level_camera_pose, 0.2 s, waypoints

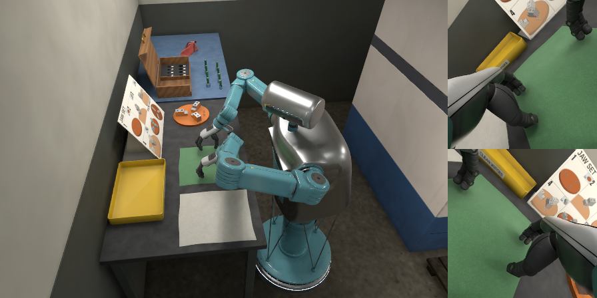R -91 1060 1181, 0 100 0, -100 0 -9, 57, tips 15 11 124, 21 83 125, 4 83 125. L -75 1062 999, 0 100 0, 100 0 9, 58, tips 15 -10 125, 21 -83 125, 4 -83 125. Base. Camera 1089, -1 67 74, 100 1 0
R477765545500600500400500491057t500500500i500500500m500500500 L481765500500600500600500509058t500500500i500500500m500500500 B500500500

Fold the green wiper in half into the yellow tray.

R477770545500600500401500489058 L481769500500600500600500510058t500501500
